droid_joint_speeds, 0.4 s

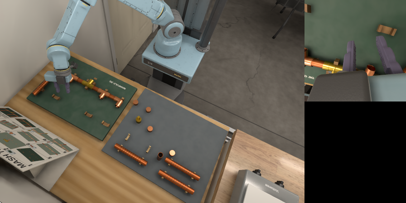R joints 50 46 27 91 -7 37 -69, 608 -273 85, 38 17 -91, 43 -90 1, 35. Torso joints 536. Base. Camera 873 254 883, -45 -17 -88, -46 89 7

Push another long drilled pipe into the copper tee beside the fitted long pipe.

[-0.27, 0.08, 0.22, 0.01, -0.20, 0.16, -0.32, 0.48, 0.000, 0.000, 0.000, 0.000]
